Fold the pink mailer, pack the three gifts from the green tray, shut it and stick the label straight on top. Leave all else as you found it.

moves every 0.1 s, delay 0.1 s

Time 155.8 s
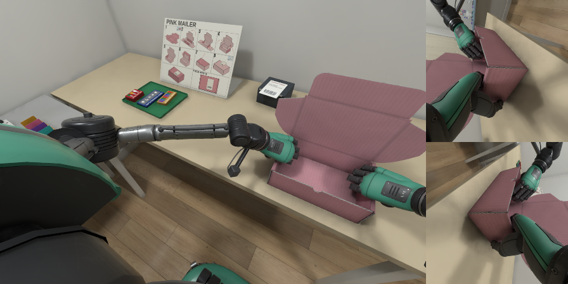C549 R599622308533580550416501554005t516541624i521560624m505562624r488564621l473567609e615565192 L548622340529580553412500548011t515463623i522435626m504438624r488435622l473432610e432570316 E532542

Lt500497499
hold
Rm499498500 Lt501497499
hold
R499499500499500500500t503516495i499489496m500497500r500498500l500498500 L500498500499500501500t501498499r500499500
R500492501495500503500t501508496i500495497m500503500r500504500l500504500 L500489499494500504500t500508500i500496499m500495500r500496500l500496500
R500483501491500506500t500498498i500498498m500505500r500505500 L501477499487499507500t500511501m500494501l500497500
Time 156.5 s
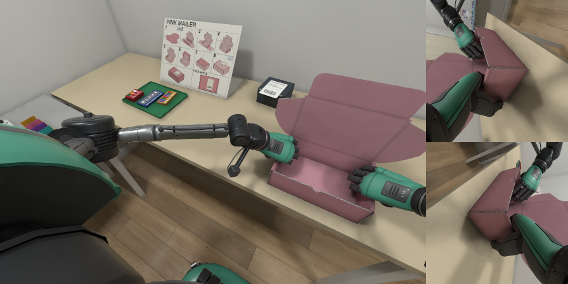C549 R599622308533580549416501554005t517541624i521560624m504562625r488564621l473567609e615565193 L548622340529580552412500548011t515463623i522435626m504438624r488435622l473432610e432569317 E532542

R501478501488499508500t499494498i500500499m500506500 L500469498483498508500t500512501i499497500
R500478501487499508500t498490500i500501500 L498468497483496509500t500506501i499500500m500497501
R500476499488502508500t498490501i500503501 L497467496483494509500
R499474497489505508500t499491502i500505502 L496466497483492508500t500502500i500499500m500497500r500498500l500498500
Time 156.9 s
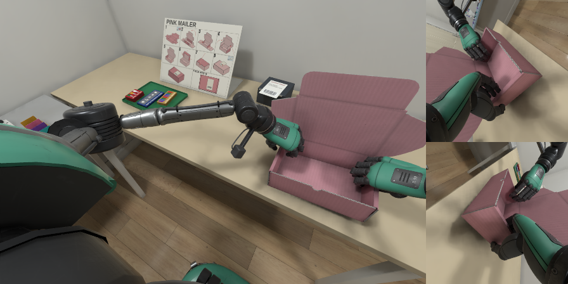C549 R598615308525590537415501553014t515535622i521561623m504568625r488569621l473571609e616563198 L547612339519592535411501545028t515475624i521431626m504433625r488431622l473429610e436564320 E532542

R499474496489506508500t500494501i500506501 L490470499486489506500t500507500i500493500m500492500r500492500l500493500
R500475495489506508500i500505501 L484475501489486504500t500513500i500487500m500487500r500489500l500489500e490486503
R505479489491506507500 L478480504491483503500t500516500i500484500m500484500r500485500l500484499
R511484481494505506500 L475481506492482502500t500518500i500483500m500483500r500483500l500484498
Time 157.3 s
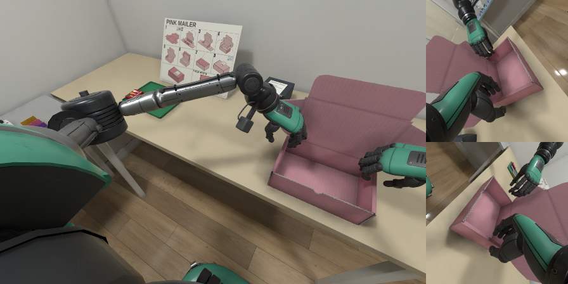C549 R598605306517596521419501559026t515526624i521567625m504568625r488569621l473571609e617560201 L543600337507598518405501531042t515481624i521425625m504424625r488424622l473422610e436559323 E532542

R518490472496505504500 L474483506493481502500t500516500i500484500m500484500r500484500l499486496
R521494467498504503500 L473485507493481502500t500511500m500490500r500489499
R524495465499503503500 L469490512494481501500
R524496465499503504500 L464496519494481500500l500499500
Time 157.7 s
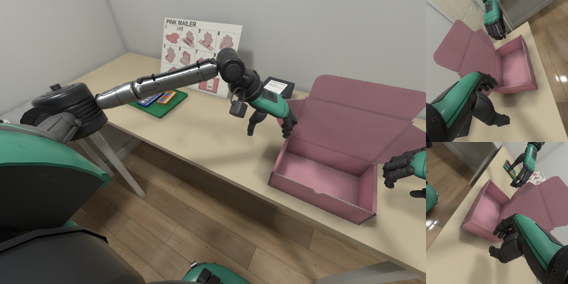C549 R604600296511598514424500565027t515526624i521568625m504568625r488569621l473571609e619556193 L533593340501600508400501505082t515502625i521404626m504404625r487405622l472404606e427554321 E532542

R524496465498503503500 L460500523495481500500l500499500
R524496466498503503500 L459500523496483500500
R524495466498503503500 L456501523497493500500
R524495465498504503500 L453503525499505500500
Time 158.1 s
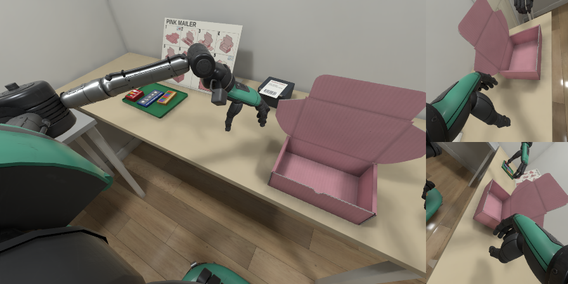C549 R613598281507599512427497568027t515526624i521568625m504568625r488569621l473571609e618548180 L517592347500600501402501479085t515503625i521403626m504403625r487403621l472402606e414549315 E532542

R523496466498503503500 L450504527500513500500
R523496467498503503500 L449505527500515500500
R524496466498503503500 L450504527500515500500
R525495464498504503500 L450505527500515501500
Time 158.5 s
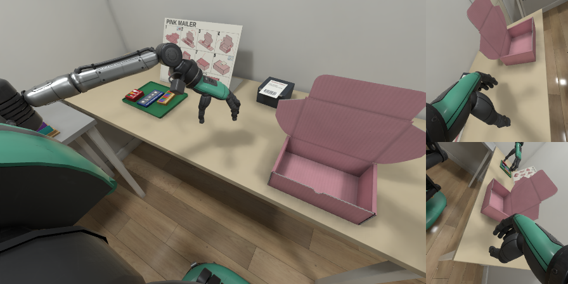C549 R622596268503599510430495571027t515526624i521568625m504568625r488569621l473571609e616540170 L497593358501600500400501491085t515503625i521403626m504403625r487403621l472402606e405544309 E532542

R525495464499504503500 L450504527500514501500
R525496464499504503500 L450504527500514500500
R525496465498503503500 L450504527500515500500e504501503
R525496465498503503500e493490490 L450505527500515501500
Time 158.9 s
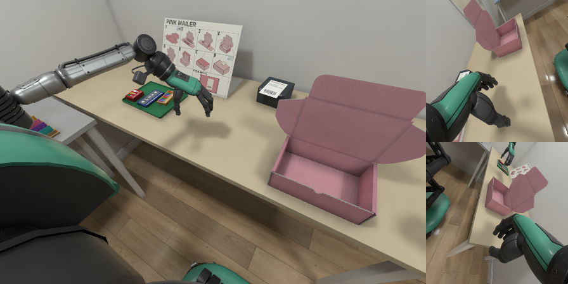C549 R632594253499600509435493575027t515526624i521568625m504568625r488569621l473571609e613530163 L476595369501600500401501510085t515503625i521403626m504403625r487403621l472402606e403544308 E532542

R524496465498504503500e493493490 L450505527501515501500
R523496466498504503500 L452505525501514501500
R515497477 L468503517500509501500
L487501507500504501500
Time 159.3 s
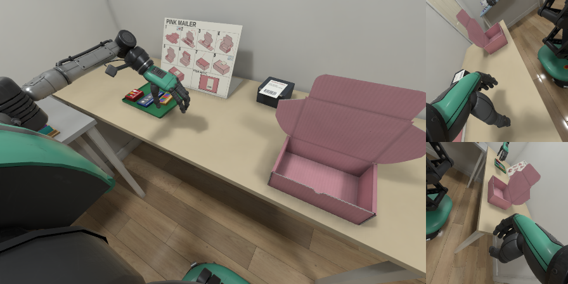C549 R642592239496600507439491579027t515526624i521568625m504568625r488569621l473571609e610526159 L455597379501600500405501531085t515503625i521403626m504403625r487403621l472402606e408546312 E532542

R501500499
hold
hold
B503505499
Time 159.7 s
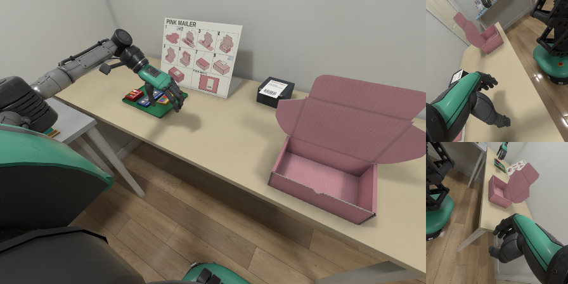C549 R644592237495600507439491579027t515526624i521568625m504568625r488569621l473571609e610526158 L452597381500600500406500534085t515503625i521403626m504403625r487403621l472402606e410546313 E532542

B508515498
B514528496
B519539495
B524548494
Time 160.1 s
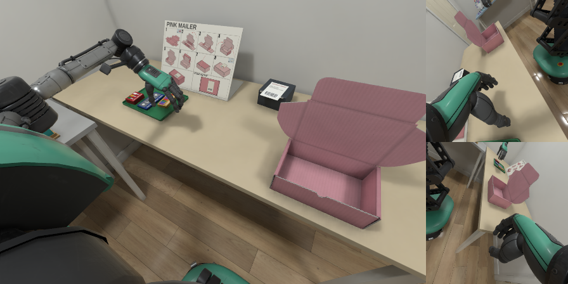C548 R644593237495600507440491579027t515526624i521568625m504568625r488569621l473571609e609526160 L452596381500600501406499534085t515503625i521403626m504403625r487403621l472402606e409547315 E532542

R498498503500500500500 B527555493
B529559492
R500500500 B530560492
B530558492
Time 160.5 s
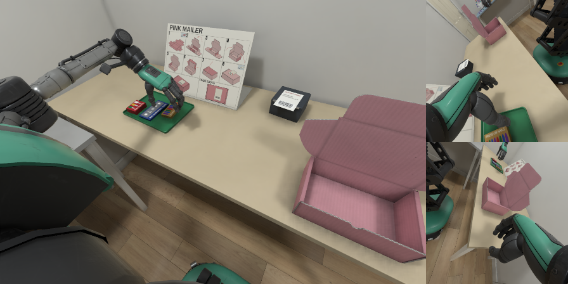C549 R644592237495600507439491579027t515526624i521568625m504568625r488569621l473571609e610526159 L452597381500600500406500534085t515503625i521403626m504403625r487403621l472402606e410546313 E532542

B528554493
B524548493
B520540495
B515529496
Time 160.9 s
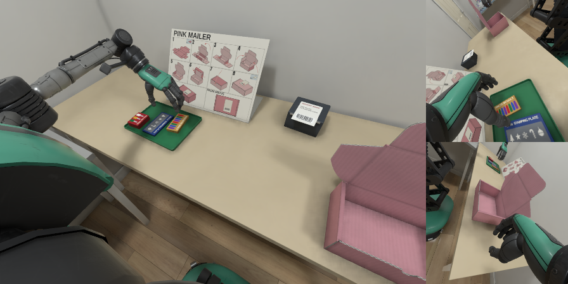C549 R644592236495600507439491579027t515526624i521568625m504568625r488569621l473571609e610526158 L452598381500600500406500534085t515503625i521403626m504403625r487403621l472402606e410546312 E532542

B509517498
hold
hold
hold
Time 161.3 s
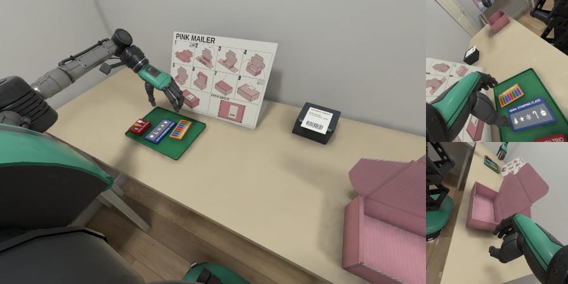C549 R644592236495600507439492579027t515526624i521568625m504568625r488569621l473571609e610526157 L452598381500600500406500534085t515503625i521403626m504403625r487403621l472402606e410546312 E532542

hold
hold
hold
E486502
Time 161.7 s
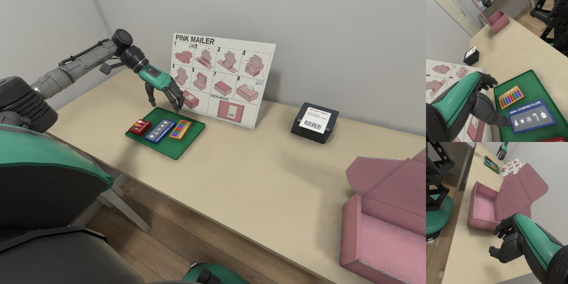C549 R644592237495600507439491579027t515526624i521568625m504568625r488569621l473571609e610526159 L452597381500600500406500534085t515503625i521403626m504403625r487403621l472402606e410546313 E532542

E461506
E434510
E422511
E433510
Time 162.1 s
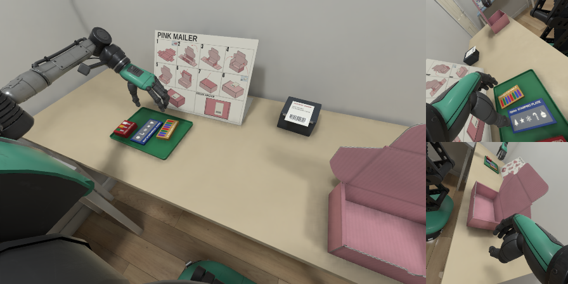C550 R643592248494600507434491574027t515526624i521568625m504568625r488569621l473571609e615526167 L441597377500600500404500527085t515503625i521403626m504403625r487403621l472402606e404546306 E528543

hold
hold
hold
hold
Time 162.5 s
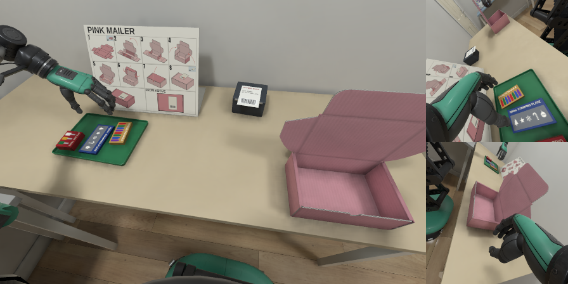C553 R633591284493600505417491554027t515526624i521568625m504568625r488569621l473571609e627525199 L404596356500600500400500500085t515503625i521403626m504403625r487403621l472402606e387545278 E512545

hold
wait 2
L513514496t500496500i500504500m500505500r500506500l500504502
L524529493
L526539493t500496500i500504500m500505500r500505500l500504502
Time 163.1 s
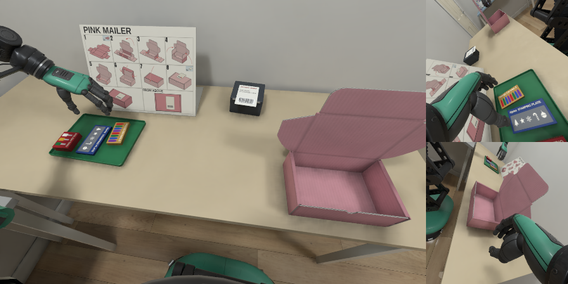C553 R633591285493600505416491554027t515526624i521568625m504568625r488569621l473571609e627525200 L405597355500600500400500500083t515502625i521404626m504405625r487404621l472403606e387545276 E512545

L519540496i500501500m500501500r500502500l500503501
L512539498t500496500i500502500m500501500
L506536499t500499500m500501500
L502528500t500497500
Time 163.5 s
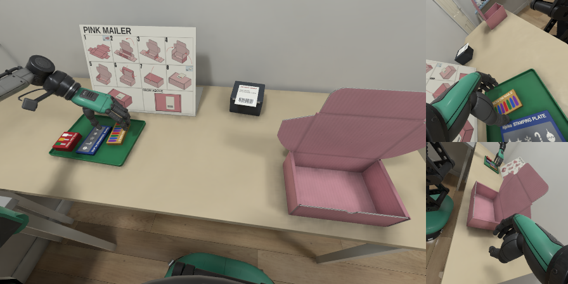C553 R633591285493600505416491554027t515526624i521568625m504568625r488569621l473571609e627525200 L413614353500600500400500500075t515498625i521408626m504409625r488409621l472408608e387550276 E512545

L501522499t500492500i500504500m500503500
L500512500t500499500i500501500m500501500
Lt500502500l501501500
Lm500499500
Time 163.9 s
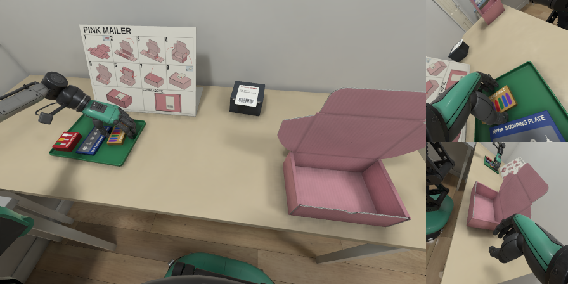C553 R633591285493600505416491554027t515526624i521568625m504568625r488569621l473571609e627525200 L414623353500600500400500500067t515493625i521411626m504411625r488409621l472408608e389553277 E512545

Lt500498500i500502500m500503500r500503500l500506501
Li500504500m500505500r500506500l500508501
Li500504500l500507501
Lt500496500i500504500m500505500r500505500l500506500
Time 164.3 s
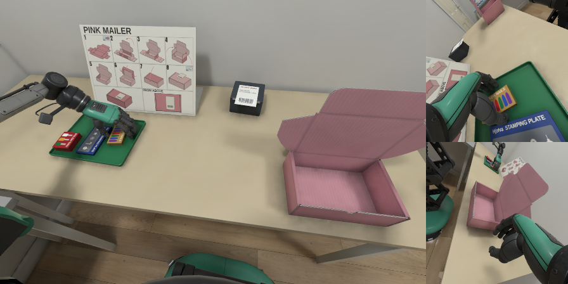C553 R633591285493600505416491554027t515526624i521568625m504568625r488569621l473571609e627525200 L414623353500600500400500500067t515494625i521412626m504412625r488412621l473414609e389553277 E512545

Lt500496500i500505500m500505500r500505500l500505500
Lt500496500m500505500r500505500l500505500
Lt500496500i500505500m500505500r500505500l500505500
Lt500496500i500505500m500505500r500505500l500505500
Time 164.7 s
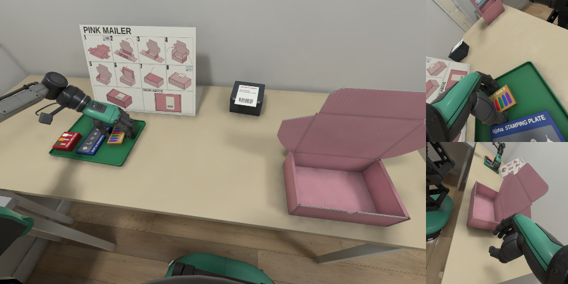C553 R633591285493600505416491554027t515526624i521568625m504568625r488569621l473571609e627525200 L414623353500600500400500500059t515491625i521416625m504419625r488419621l473421609e389553277 E512545

Lt500496500i500505500m500505500r500505500l500505500
Lt500495500i500505500m500505500r500505500l500505500
Lt500495500i500505500m500505500r500505500l499505500
Lt499500500i500505500m500499500r500505500l499505500
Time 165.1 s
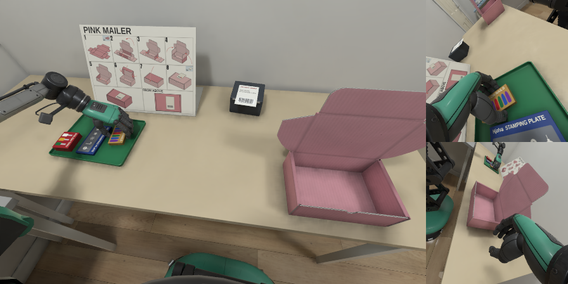C553 R633591285493600505416491554027t515526624i521568625m504568625r488569621l473571609e627525200 L414623353500600500400500500052t515489625i521420625m504424625r488425621l473428609e389553277 E512545

Li500505500r500499500l500505500
Li500505500l500505500
Lt500499500i500506500l500505500
Lt500497500i500501500l500496500
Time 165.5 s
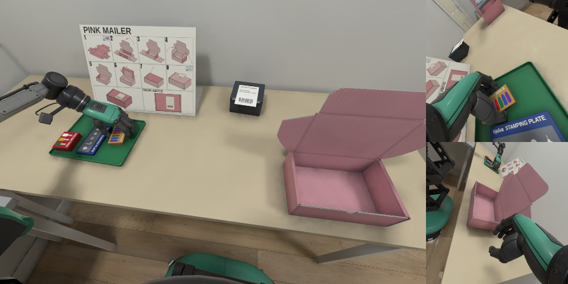C553 R633591285493600505416491554027t515526624i521568625m504568625r488569621l473571609e627525200 L414623353500600500400500500051t515490625i521424626m504423625r487425622l472434609e389553277 E512545

Lt501491499i500503499m500502499r500501500l500492500
Lt501485499i500506499m500503500
Lt501484498i500509498m500504499r500502500
hold
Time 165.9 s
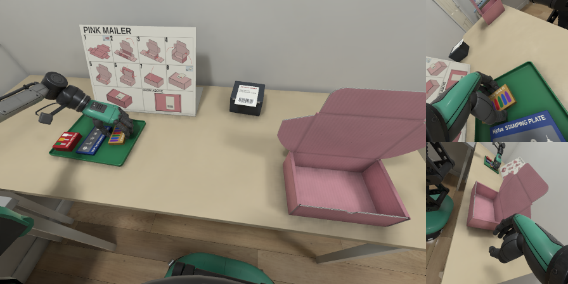C553 R633591285493600505416491554027t515526624i521568625m504568625r488569621l473571609e627525200 L414623353500600500400500500048t515487624i521424625m504424625r488425622l472429609e389554277 E512545

Lt501484498i500511498m500505499l500501500
Lr500503500
hold
L500498500
L500486500
L501470499
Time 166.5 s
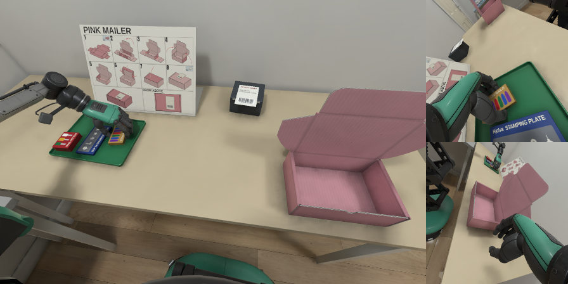C553 R633591285493600505416491554027t515526624i521568625m504568625r488569621l473571609e627525200 L414622353500600500400500500047t516487624i521424625m504425625r487426622l472429609e389553277 E512545

L504455498
L509448495
L515448492e491481493
L522457489e492482492
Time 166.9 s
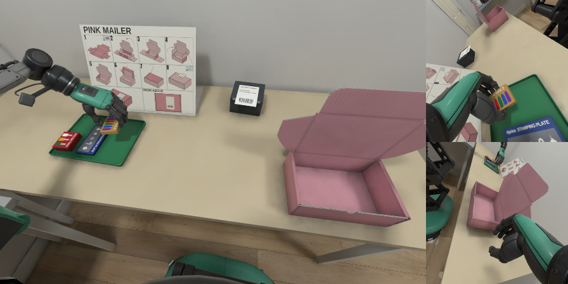C553 R633590285493600505416491554027t515526624i521568625m504568625r488569621l473571609e627525200 L416607352500600501400500500047t516487624i521424625m504425625r487426622l472429609e386548274 E512545

L534474484499501500500
L546490478
L552498475t499484498r500503499
L553499474
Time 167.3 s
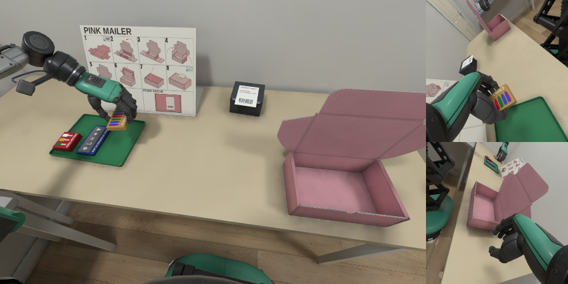C553 R633591285493600505416491554027t515526624i521568625m504568625r488569621l473571609e628525200 L432595345499600500400499501047t516487624i521424625m504425625r487426622l472429609e383543271 E512545

L553499475
L553499475
L553499475500501499500
L553500475
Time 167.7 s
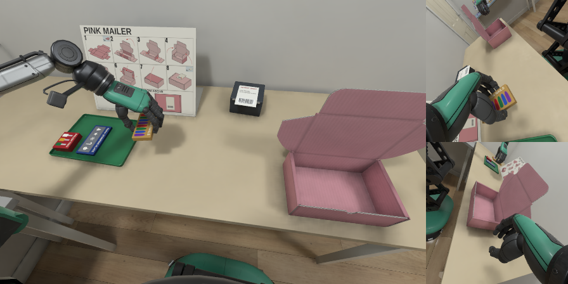C553 R633591285493600505416491554027t515526624i521568625m504568625r488569621l473571609e627525200 L454595335499600500400499501047t515487624i521425625m504425625r487426622l472429609e383543270 E512545

L553500476e509509514
L553500477e512510518
L553499477
L553499476
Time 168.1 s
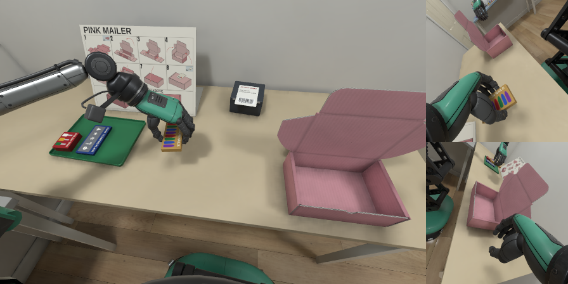C553 R633591285493600505416491554027t515526624i521568625m504568625r488569621l473571609e627525200 L476595325499600500400499502047t515487624i521425625m504425625r487426622l472429609e386546275 E512545

L553499476
L553500476
L553500476
L553500476
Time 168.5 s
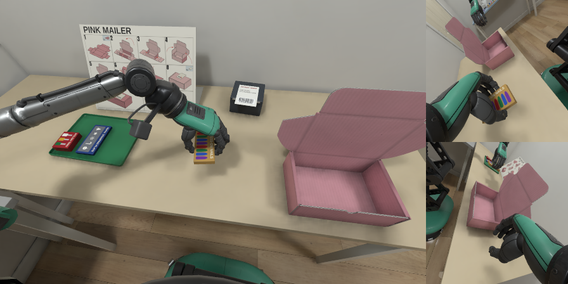C553 R633590285493600505416491554027t515526624i521568625m504568625r488569621l473571609e627525200 L498595316500600500400500502047t515487624i521425625m504425625r487426622l472429609e395554285 E512545

L553499476500501499500
L554499478e544512525
L555499483
L557499489
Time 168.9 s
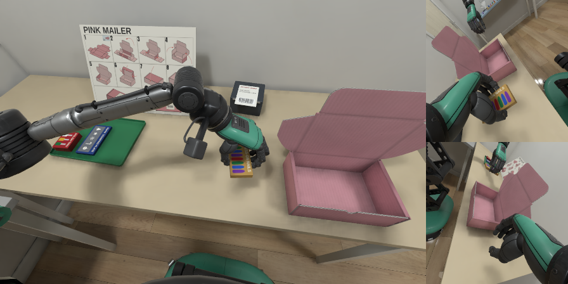C553 R633590285493600505416491554027t515526624i521568625m504568625r488569621l473571609e627525200 L517595307500600499400500503047t515487624i521425625m504425625r487426622l472429609e412561296 E512545

L557500492
L558500493
L557500493
L557500493
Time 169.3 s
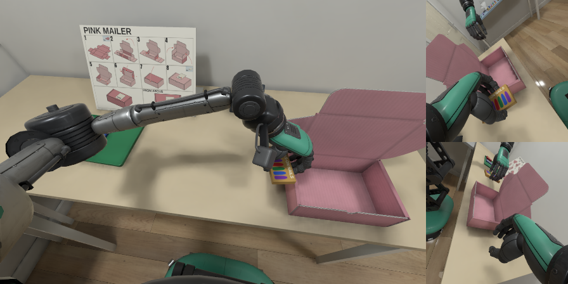C553 R633591285493600505416491554027t515526624i521568625m504568625r488569621l473571609e627525200 L543595303500600499400500503047t515487624i521425625m504425625r487426622l472429609e434564304 E512545

L557501494
L558502495e556494499
L558503497
L554503497e551488493
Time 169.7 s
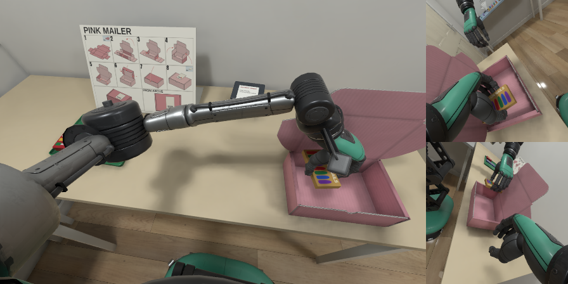C553 R633591285493600505416491554027t515526624i521568625m504568625r488569621l473571609e627525200 L567596300499600499400499503047t515487624i521425625m504425625r487426622l472429609e458563305 E512545

L535501498e532490495
Le511494499
L500500502
hold
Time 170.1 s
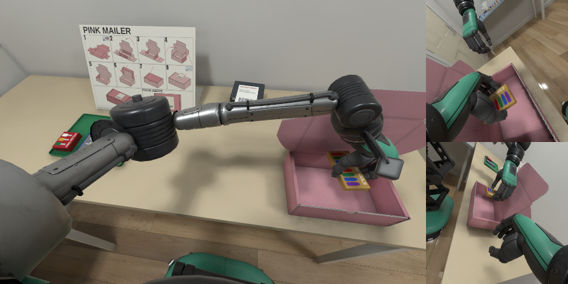C553 R633591285492600505416491554027t515526624i521568625m504568625r488569621l473571609e627525200 L579596300500600500400500503047t515487624i521425625m504425625r487426622l472429609e472559303 E512545

L500503500
L503515494e500498501
L505530488e502495501
L504539491e502497500
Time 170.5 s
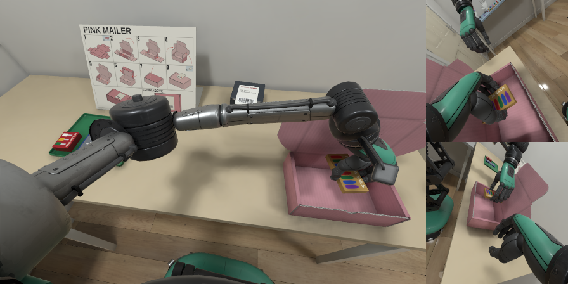C553 R633590285493600505416491554027t515526624i521568625m504568625r488569621l473571609e627525200 L580599299500600500400500503047t515487624i521425625m504425625r487426622l472429609e472559303 E512545

L501541496e501507497
L499538500e500514495
L499534500e500519491
L500527500e500517491
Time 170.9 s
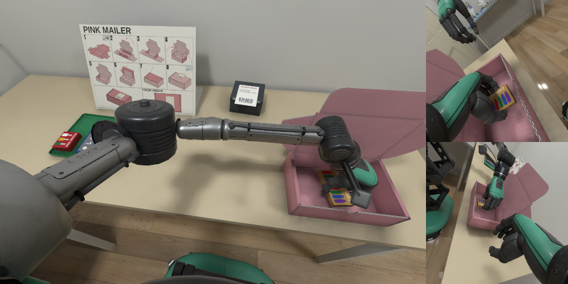C553 R633590285493600505416491554027t515526624i521568625m504568625r488569621l473571609e627525200 L580616297500600500400500503047t515487624i521425625m504425625r487426622l472429609e472561302 E512545

L500520499
L500511499
hold
hold
